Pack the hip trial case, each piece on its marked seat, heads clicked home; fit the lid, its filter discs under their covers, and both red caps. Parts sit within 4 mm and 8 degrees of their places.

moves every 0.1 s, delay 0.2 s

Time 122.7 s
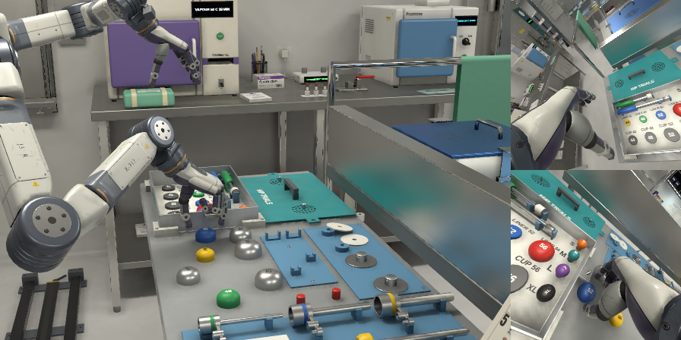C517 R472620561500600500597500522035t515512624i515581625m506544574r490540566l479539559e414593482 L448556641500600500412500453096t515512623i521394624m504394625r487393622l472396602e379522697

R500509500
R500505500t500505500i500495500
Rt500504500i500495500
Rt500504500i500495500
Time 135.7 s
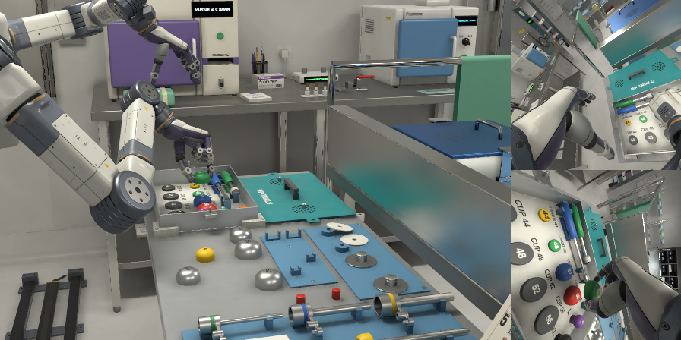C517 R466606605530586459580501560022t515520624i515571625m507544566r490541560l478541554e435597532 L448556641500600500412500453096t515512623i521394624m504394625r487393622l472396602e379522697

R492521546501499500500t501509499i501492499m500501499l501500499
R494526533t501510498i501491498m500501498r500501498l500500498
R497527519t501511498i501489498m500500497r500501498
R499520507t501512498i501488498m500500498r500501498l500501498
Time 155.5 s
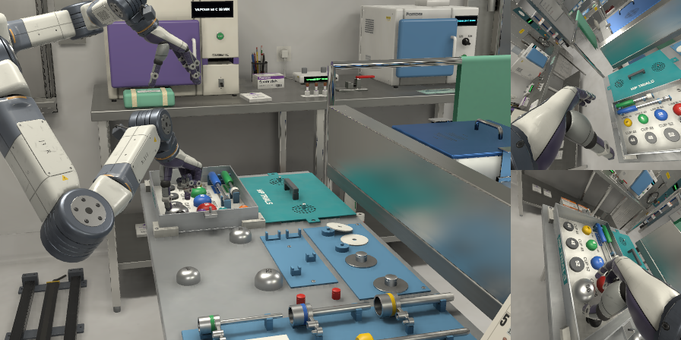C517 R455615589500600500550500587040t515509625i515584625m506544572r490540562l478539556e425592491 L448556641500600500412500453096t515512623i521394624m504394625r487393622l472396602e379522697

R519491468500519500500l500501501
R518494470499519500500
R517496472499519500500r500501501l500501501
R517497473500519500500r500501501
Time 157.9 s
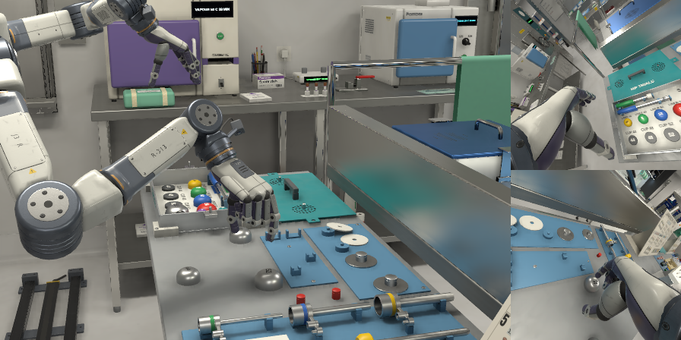C517 R498608518500600500583500445040t515509625i515585625m506543574r490540566l478539559e419585477 L448556641500600500412500453096t515512623i521394624m504394625r487393622l472396602e379522697

R506518489
R502511496500501500500
hold
hold
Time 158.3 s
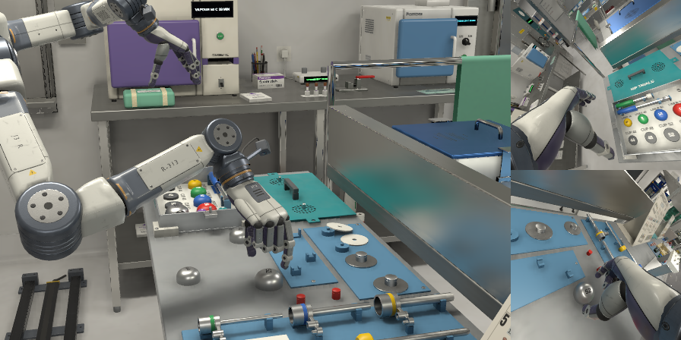C517 R504616508500600500574500433040t515509625i515585625m506543574r490540566l478539559e419586478 L448556641500600500412500453096t515512623i521394624m504394625r487393622l472396602e379522697

hold
R500511501
R500520501
R500521501
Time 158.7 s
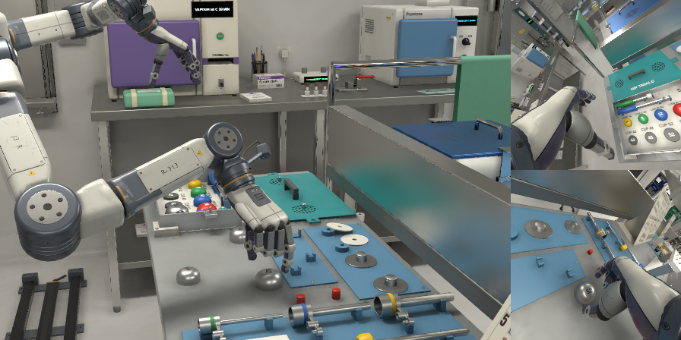C517 R504617508500600500574500433040t515509625i515585625m506543574r490540566l478539559e418586478 L448556641500600500412500453096t515512623i521394624m504394625r487393622l472396602e379522697

R500515500t500504500i500495500
R500509500
R500505500i500495500
Rt500503500i500495500
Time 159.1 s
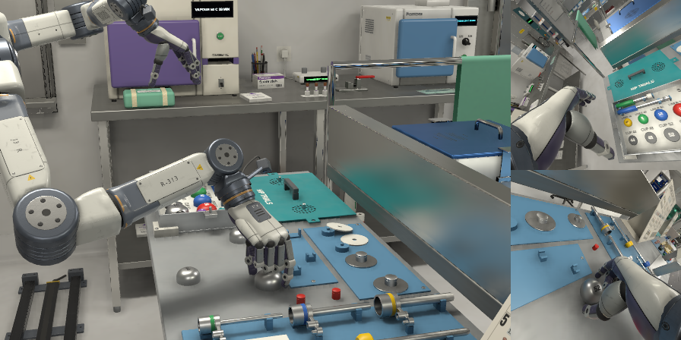C517 R504624508500600500574500433038t515510625i515582625m506543574r490540566l478539559e417588479 L448556641500600500412500453096t515512623i521394624m504394625r487393622l472396602e379522697

Rt500503500i500495500
Rt500503500i500495500
Rt500504500i500499500
Rt500502500i500497500
Rt501507499i501493499m500500498r500500498l501500499
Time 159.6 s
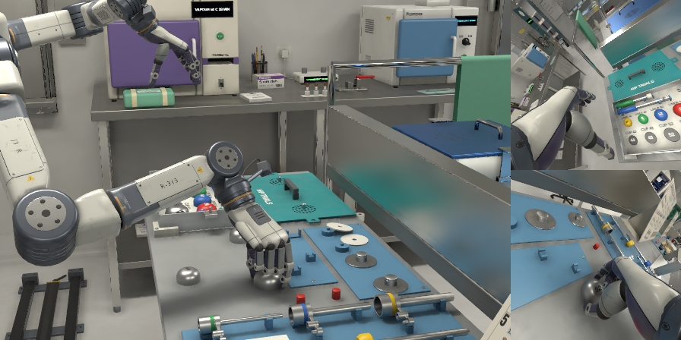C517 R504625508500600500574500433030t515515625i515577626m506543574r490540566l478539559e416589479 L448556641500600500412500453096t515512623i521394624m504394625r487393622l472396602e379522697

Rt501510498i501488498m500500497r500500497l501500497
Rt501511498m500500497
Rt501512498i501487498m500500497r500500497
R500498500m500500497r500500497l501501498
R500496500m500500497l501501498
R500487500m500500497r500500497l500501498
R498478502
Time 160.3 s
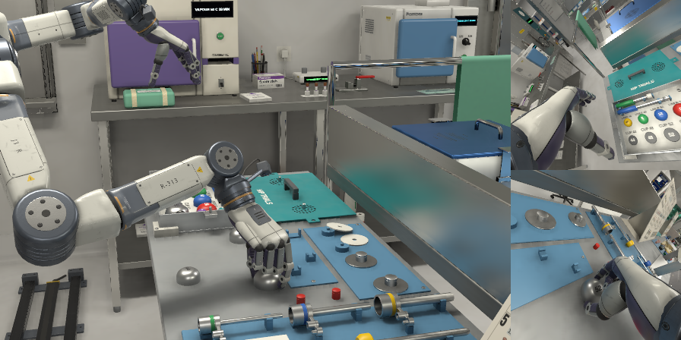C517 R504625508500600500574500433029t515515624i515576625m506543569r490540562l479539556e416589479 L448556641500600500412500453096t515512623i521394624m504394625r487393622l472396602e379522697

R493468512500497500500t500512499m500500497r500501497l500500498
R487462523500493500500e509491497
R482467534500488500500m500500497r500501498l500501498e508493498
R478477541500484500500e505497501
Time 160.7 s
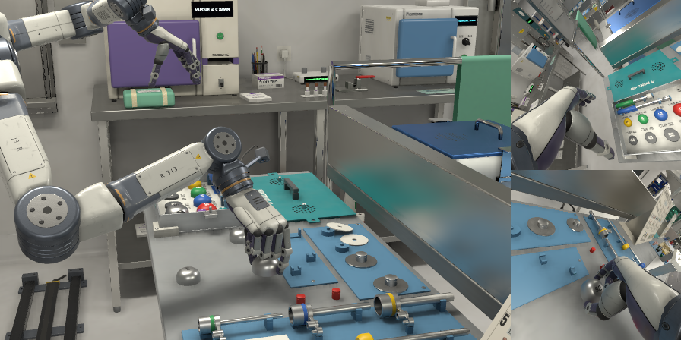C517 R503617510500600500575500434029t515515624i515575625m506543566r490540559l479540554e418587478 L449556641500600500412500453096t515512623i521394624m504394625r487393622l472396602e379522697

R477487543500482500500m500501498r499501498e503500503
R478493541500481501500
R480496537500481501500
R481497535500481500500m500501500r500502499l500500499
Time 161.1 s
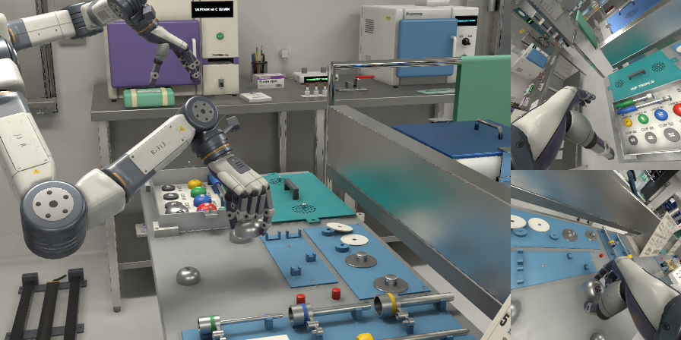C517 R494606526501600500587499451029t515515624i515575625m506544563r490541557l478541552e420585478 L448556641500600500412500453096t515512623i521394624m504394625r487393622l472396602e379522697

R481498534501480500500
R482499533501481501500
R483500533500481501500
R483500532500481500500
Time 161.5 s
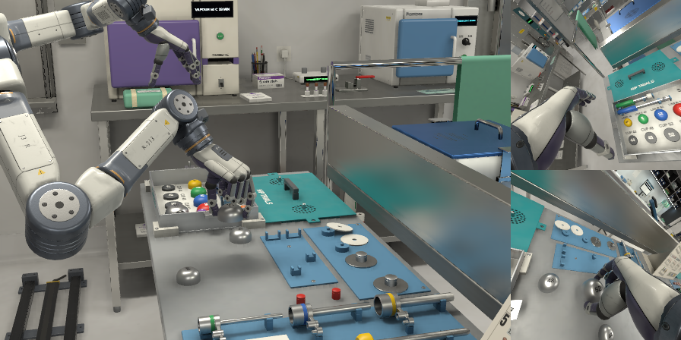C517 R486605541501600500597499478030t515515624i515575625m506545563r490543556l478541551e421586480 L448556641500600500412500453096t515512623i521394624m504394625r487393622l472396602e379522697

R483500531501481500500
R483500530501481500500
R484500530500481500500
R484500531500480500500
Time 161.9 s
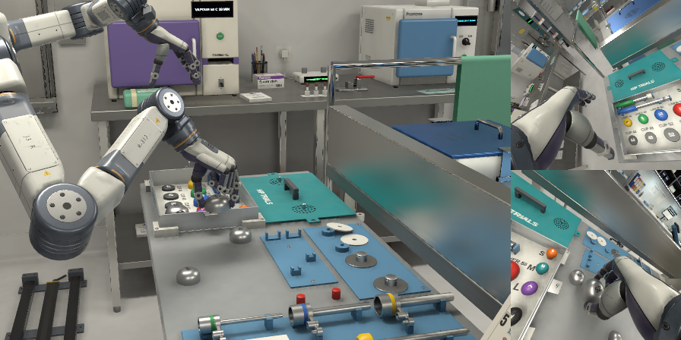C517 R478605555500600500600500506030t515515624i515575625m506545563r490543556l478541551e422588483 L448556641500600500412500453096t515512623i521394624m504394625r487393622l472396602e379522697

R484499531501481500500
R483500531501481501500
R482500531500481501500
R482500533500481500500
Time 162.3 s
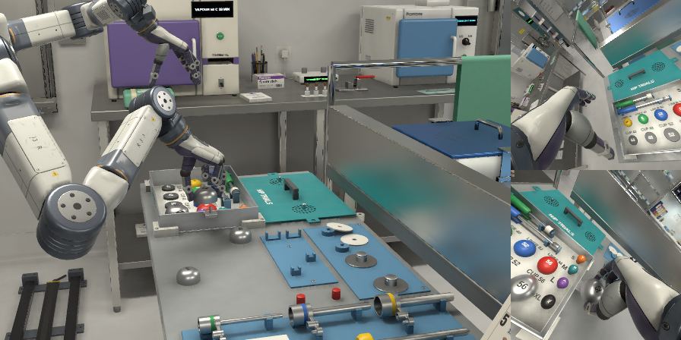C517 R471605568501600500594500534030t515515624i515575625m506545563r490543556l478541551e425589486 L448556641500600500412500453096t515512623i521394624m504394625r487393622l472396602e379522697

R481501535501481500500
R481503535501481500500
R480505537500481500500
R478507541500481500500
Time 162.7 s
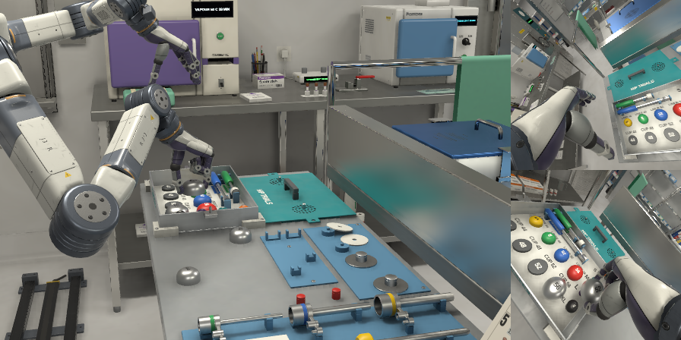C517 R463605582500600500581500558030t515515624i515575625m506545563r490543556l478541551e428592494 L448556641500600500412500453096t515512623i521394624m504394625r487393622l472396602e379522697

R477512543501483500500
R477519542501484500500
R483525531500489500500
R489528519500494501500
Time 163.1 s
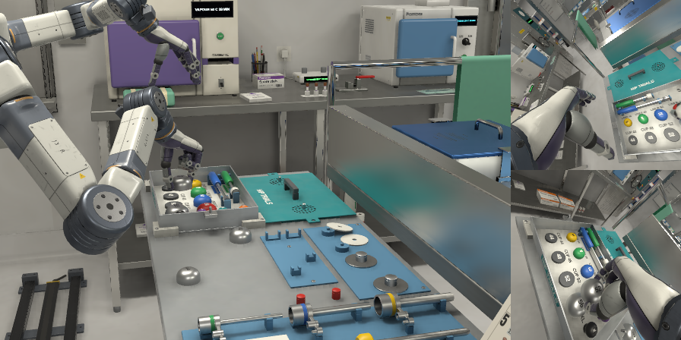C517 R454608599500600500562500578030t515515624i515575625m506545563r490543556l478541551e430596505 L448556641500600500412500453096t515512623i521394624m504394625r487393622l472396602e379522697

R495521508
R499511502501499500500
R500504500
R500502499
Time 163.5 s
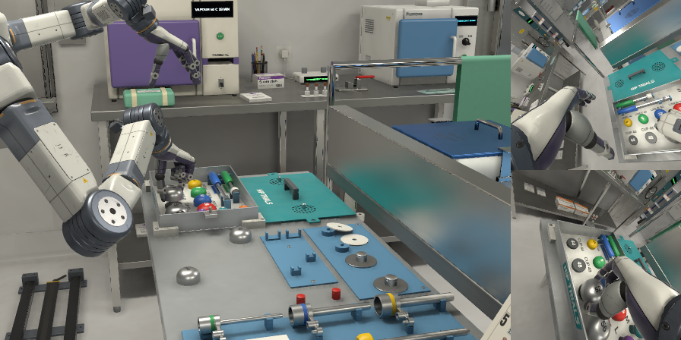C517 R449619608500600499553501585030t515515624i515575625m506545563r490543556l478541551e428600511 L448556641500600500412500453096t515512623i521394624m504394625r487393622l472396602e379522697

hold
hold
R501500501499500500500
R501501502498500499500
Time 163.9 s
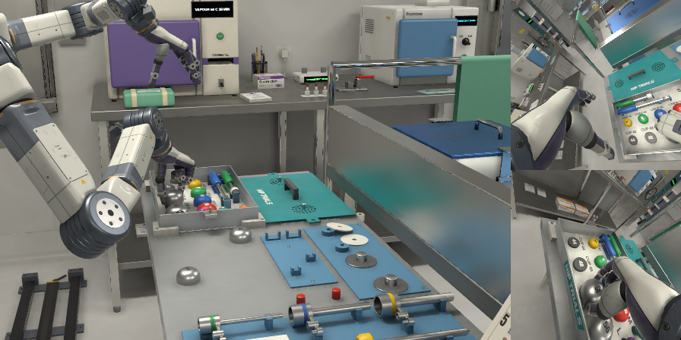C517 R449620608500600500553500585030t515515624i515575625m506545563r490543556l478541551e427600510 L448556641500600500412500453096t515512623i521394624m504394625r487393622l472396602e379522697

R500502502
R500504501
R500506500
R500507499
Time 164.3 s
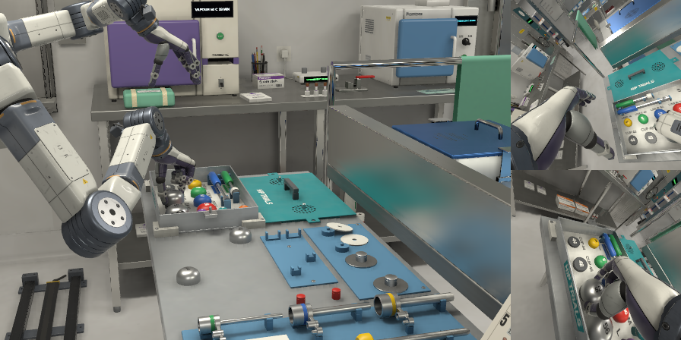C517 R449620609501600498553501585030t515515624i515575625m506545563r490543556l478541551e428600511 L448556641500600500412500453096t515512623i521394624m504394625r487393622l472396602e379522697

R500507499
R500506500t501509499i501491499
Rt500503500i500497500
Rt500499500i500501500
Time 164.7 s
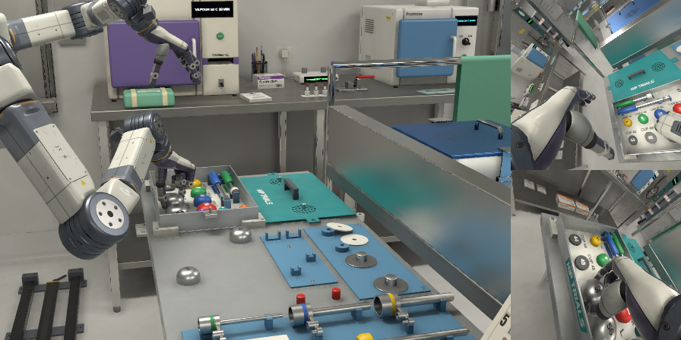C517 R449623608501600498553501585030t515515624i515575625m506545563r490543556l478541551e427601510 L448556641500600500412500453096t515512623i521394624m504394625r487393622l472396602e379522697

Rt500497500i500503500
Rt500497500i500503500
hold
Rt500499500i500502500m500499503r500499502l500499501
R500497500t500501500i500502500m500499507r500496504l501497503
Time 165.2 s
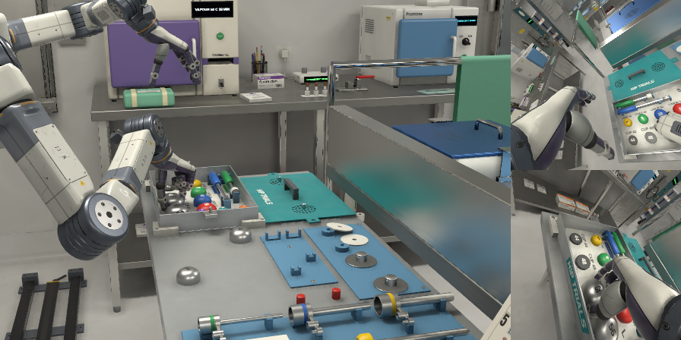C517 R449624608501600498553501585035t515512624i515579625m506545563r490543556l478541551e426601510 L448556641500600500412500453096t515512623i521394624m504394625r487393622l472396602e379522697

R502486498m500498507r500499505l501498505
R505473495t500499500i500503500m500499507r500499503
R514465484m500500505r500500506
R523465472l500501503
R531473462r500499505
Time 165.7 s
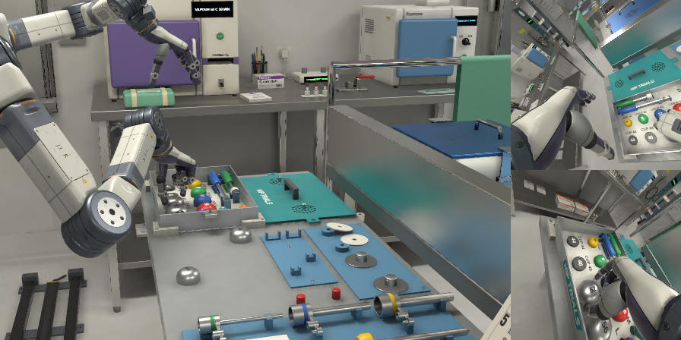C517 R450618608501600498553501585035t515512624i515581625m506543570r490541560l479539555e429599510 L448556641500600500412500453096t515512623i521394624m504394625r487393622l472396602e379522697

R535483458m500500501r500500502l500500503
R536491456r500500501
R537496455501501501500
R537500455
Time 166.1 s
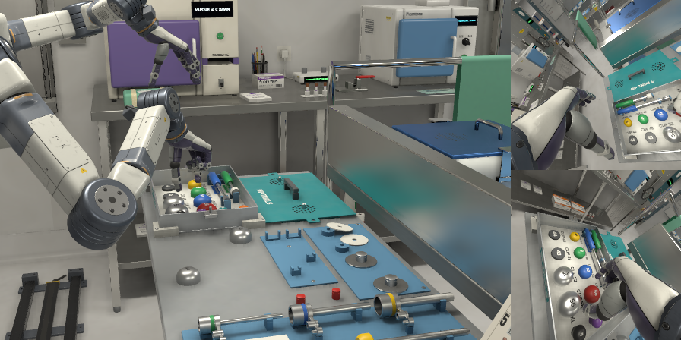C517 R462607593501600498553501585037t515511624i515582625m506544574r490540566l478540558e433590499 L448556641500600500412500453096t515512623i521394624m504394625r487393622l472396602e379522697

R537503456
R537508455
R535513457
R527520467501500500500
